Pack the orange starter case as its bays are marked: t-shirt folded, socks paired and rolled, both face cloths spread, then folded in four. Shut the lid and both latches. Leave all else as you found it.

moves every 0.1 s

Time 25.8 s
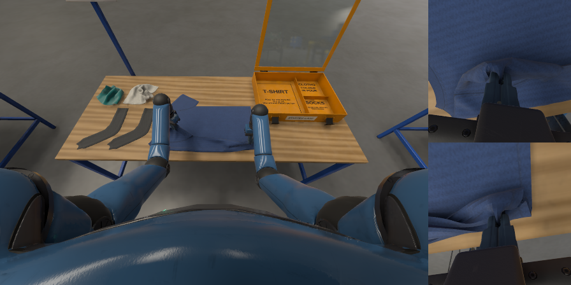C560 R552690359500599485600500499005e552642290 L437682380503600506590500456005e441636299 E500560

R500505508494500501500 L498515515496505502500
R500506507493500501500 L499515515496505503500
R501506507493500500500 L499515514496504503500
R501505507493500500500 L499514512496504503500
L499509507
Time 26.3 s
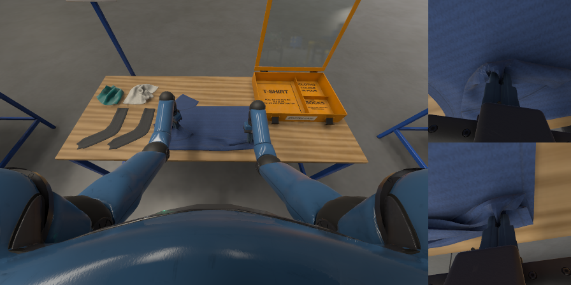C560 R553693364499595470600500499005e552635302 L436691389497600496585500447005e441626311 E500560

R500500501499500500500
hold
hold
hold
hold
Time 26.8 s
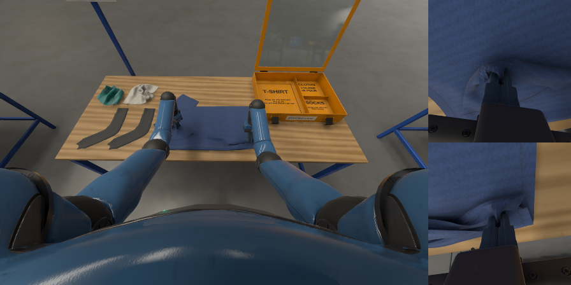C560 R553693365500595469600500499005e552634303 L436692390497600496584501446005e441625313 E500560

hold
hold
hold
hold
hold
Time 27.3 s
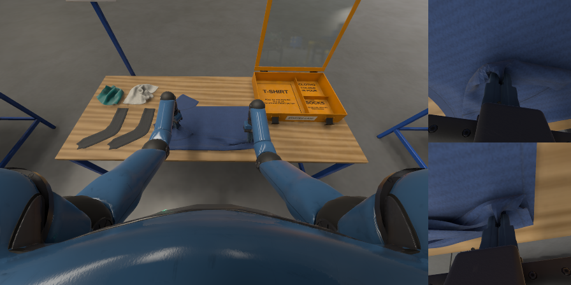C560 R553693364499595469600500499005e552634302 L436692390497600496584501446005e441625312 E500560

hold
R500497494504499500500 L501491493502499498500
R501493488509499500500 L502482485505497497500
R501491484511500500500 L502479479506496497500
R502491484510500500500 L502479478506496496500
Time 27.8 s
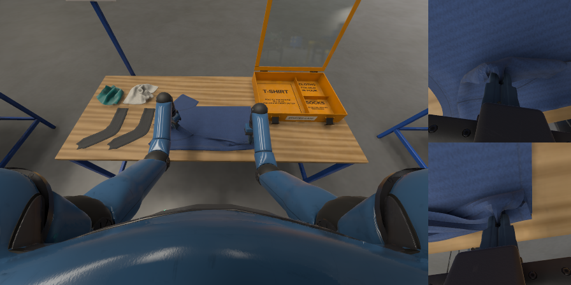C560 R553690359500598482600500500005e552641292 L437684383501600503587501450005e441633303 E500560

R502493485508500500500 L502481479505496496500
R501495486507500499500 L502483480504495497500
R501496487507500499500 L502485479504495497500
R501496486506500500500 L502486477504495498500
R501496484505500500500 L501486475505494498500
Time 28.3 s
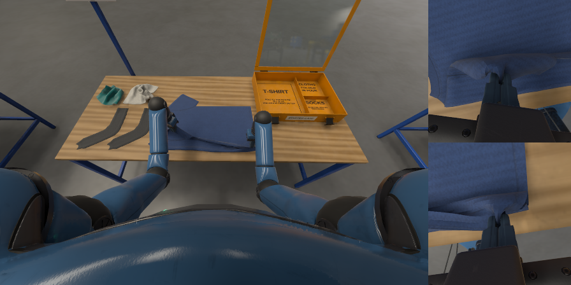C560 R554688351500600495600500500005e552648278 L438675371506599513591500459005e441642289 E500560

R501496483504500500500 L501486472505493498500
R501496482504500500500 L501487469504492498500
R501497482503500500500 L501488468504491498500
R501498483503500500500 L501489469504491498500
R501498485 L501490472504493499500
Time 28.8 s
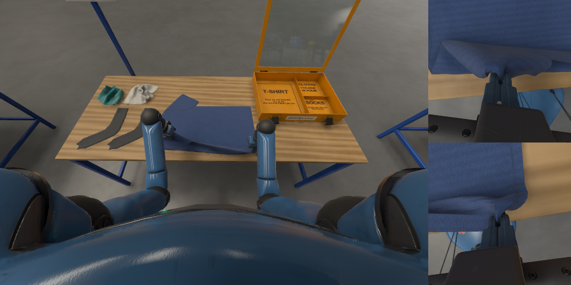C560 R554686343500600502600500500005e552651266 L439669356506597522596500472005e441649273 E500560

R501499488501500500500 L501493479502495499500
R501499493501500500500 L500496487501496500500
R501500499 L500500498500499500500
R500501503499500500500 L500504507498503500500
R500503507498500500500 L499508515497505501500
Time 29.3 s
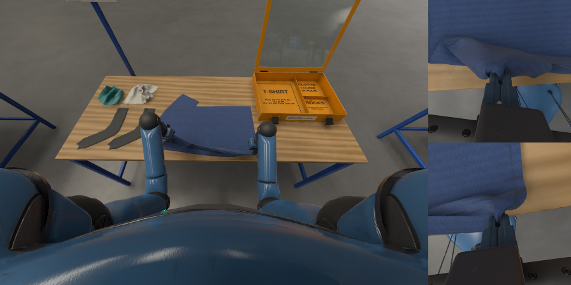C560 R554686340500600503600500499005e552652263 L439668351506597524597500476005e442651269 E500560

R501503510497500500500 L498510521496507501500
R501504511497500500500 L498512524495508501500
R501504512497500500500 L498513525495508502500
R501504512496500500500 L499514524495508503500
R501504511496500500500 L498514522495508503500
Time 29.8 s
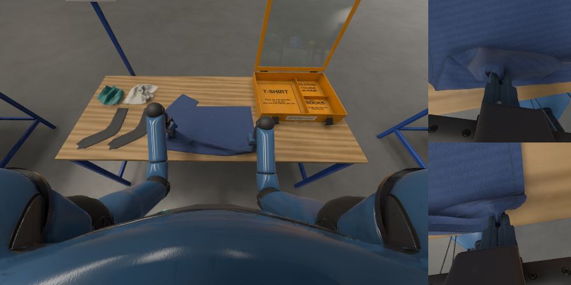C560 R555689347500600495600500499005e552650271 L438676365505599513592500461005e441646282 E500560

R501505509496500500500 L498514518495507502500
R501505508496500500500 L499514516495505502500
R501504507496500500500 L499514515494505503500
R501505507496500500500 L498515514494505504500
R501506508496500500500 L498516513494505504500
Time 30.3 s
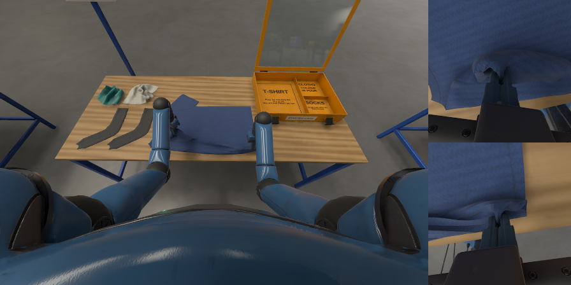C560 R555692351500599487600500499005e553647279 L437684374501600501587500451005e441640294 E500560

R501506507495500500500 L498517513494504504500
R500506507494500500500 L499518513494504504500
R500505506495500500500 L499517511494504504500
R500503503497500500500 L499510506496502503500
R501501501
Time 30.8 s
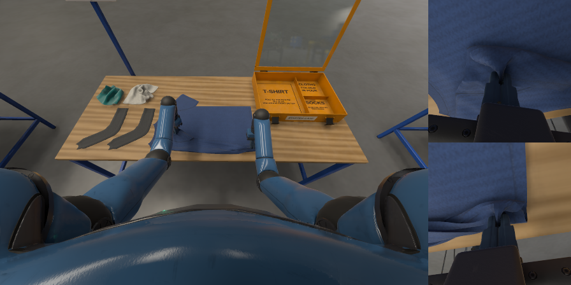C560 R555694354500598479600500499005e553644286 L436692379494599491584500446005e442632304 E500560

hold
R500499499
hold
hold
hold
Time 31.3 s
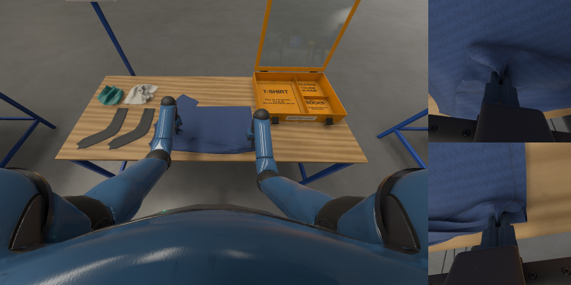C560 R556694354500598479600500499005e553644287 L436692379494599491584500446005e442633304 E500560

R500500500500500500508 L501500501
R500500501 L503502506501500499500
R501500502500500500511 L505504511502500498504
R502501504 L505504511
R502502505500500501513 L505503509500501500512
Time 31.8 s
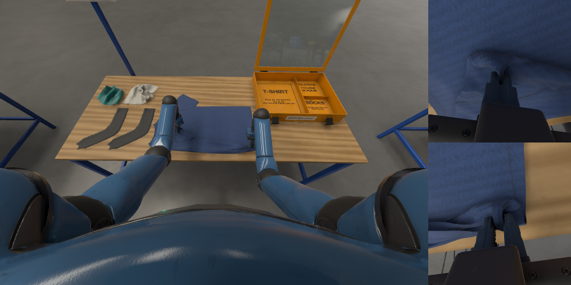C560 R556695356500598479600500499018e553643288 L438694383496600492584500446006e442630307 E500560

R502501506 L505501508
R503501508500500500504 L505500509501500500508
R503500510 L506500510
R503499512500500500504 L507500512501500499503
R503500514501500500500 L508499514501500499500
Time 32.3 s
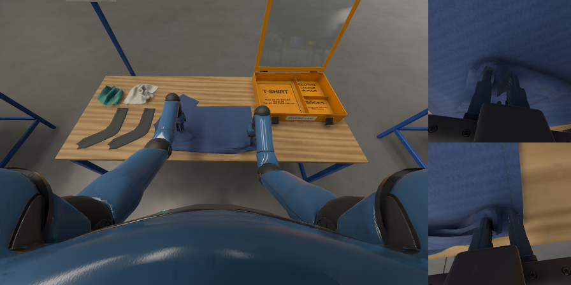C560 R558695361499598479600500499026e554641293 L441694389496600493584500446024e444625313 E500560

R503500517501500500505 L509499516502500499503
R503500518501500500500 L509499516503500498500
R503499518502500500504 L508500515503500498503
R502499517 L507500514504500498500
R501499515502500500503 L504498512504500498504
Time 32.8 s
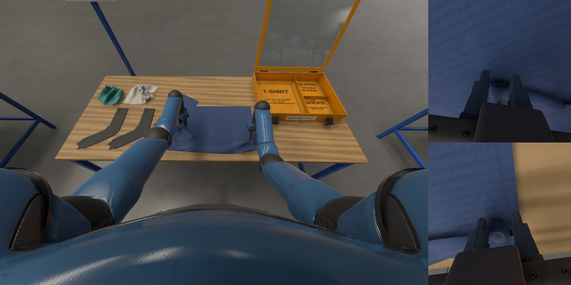C560 R559695371499598481600500499038e555635301 L446694397499600499584500446034e445616320 E500560

R500497514503500500500 L502497510504500497500
R500494513504500500504 L500495508504500497504
R499490511506500500500 L500491507505500497500
R499486511508500500503 L500487507506500496504
R499482510509500499500 L500483506507500496500
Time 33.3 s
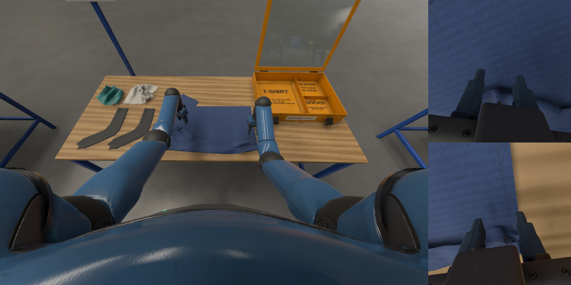C560 R559690377500600492600500499045e555634302 L446689402506599508584500446042e443618318 E500560

R498479510511500499500 L500480505507500496504
R498476510512500500500 L500477505507500495500
R498474509513500500505 L500474505508500495504
R497472508513500500500 L500473503509500494500
R497472507513500500500 L500474502508500494500
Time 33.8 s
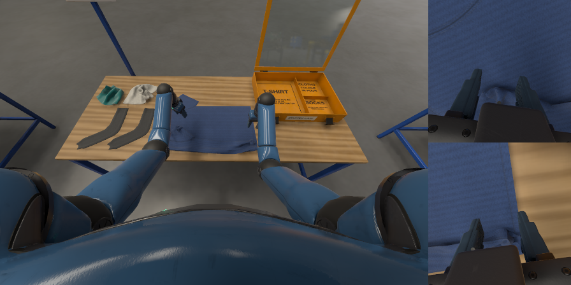C560 R557676383500599516600500499050e554638296 L446676404515596523584500446050e441626311 E500560

R498482504508500500500 L500484501505500497500
R499495501 L500495500
hold
R500500501500500500500
R500500500
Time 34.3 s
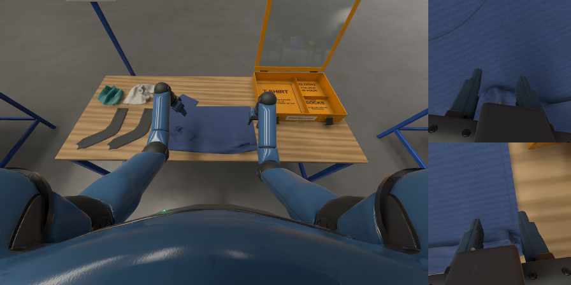C560 R557673383500598520600500499050e554639295 L446673404517595526584500446050e440628310 E500560

hold
hold
R500500499 L500499499
L500499500
hold
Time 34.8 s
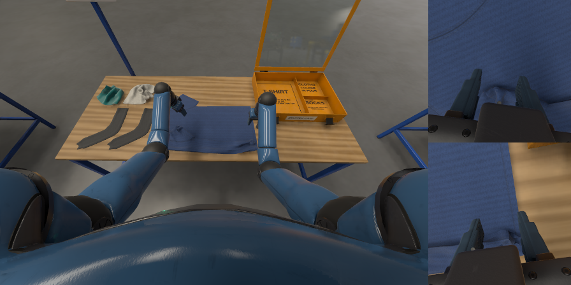C560 R557673383500598520600500499050e554639295 L446673404517595526584500446050e440628310 E500560

hold
hold
B501500500
B503500500
B507500500
B511500500
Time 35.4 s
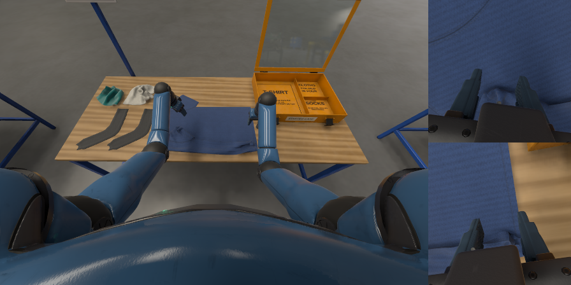C560 R557673384500598521600500499050e554639296 L446673405517595526584500446050e440628311 E500560

R500501501 B514500500
B517500500
B520500500
B523500500
B525500500
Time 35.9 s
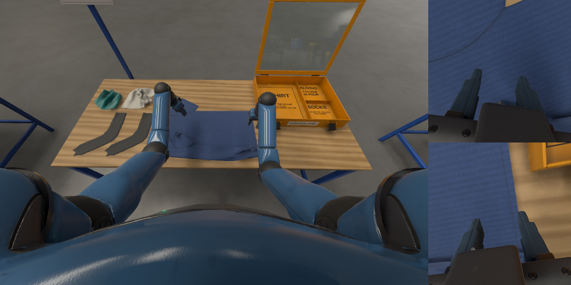C560 R557673383500598521600500499050e554639294 L446673405517595526584500446050e440628309 E500560

B527500500
B529500500
B531500500
B532500500
B532500500
